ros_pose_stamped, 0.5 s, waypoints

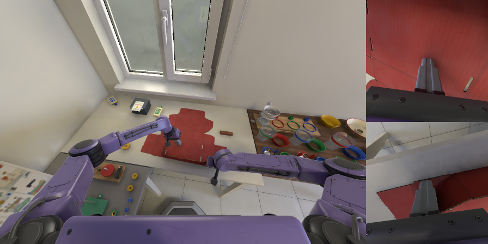R 362 -159 32, 24 7 -97, 17 98 11, 0. L 513 24 16, -7 -40 -91, 18 89 -41, 0. Base. Head 0 52. Camera 123 0 724, 62 0 -78, 0 -100 0
right_pose: {position: {x: 0.3620, y: -0.1592, z: 0.0315}, orientation: {x: 0.090, y: 0.988, z: 0.047, w: 0.117}}
right_gripper: {position: 0.0000}
left_pose: {position: {x: 0.5125, y: 0.0245, z: 0.0159}, orientation: {x: -0.094, y: -0.973, z: 0.210, w: 0.016}}
left_gripper: {position: 0.0000}
base: {forward: 0.0000, left: 0.0000, turn_left: 0.000}
head: {pan: -0.001, tilt: 0.900}

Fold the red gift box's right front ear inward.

right_pose: {position: {x: 0.4175, y: -0.1039, z: 0.0464}, orientation: {x: 0.090, y: 0.990, z: 0.100, w: -0.030}}
left_pose: {position: {x: 0.5119, y: 0.0251, z: 0.0073}, orientation: {x: -0.094, y: -0.974, z: 0.206, w: 0.019}}
head: {pan: 0.000, tilt: 0.900}
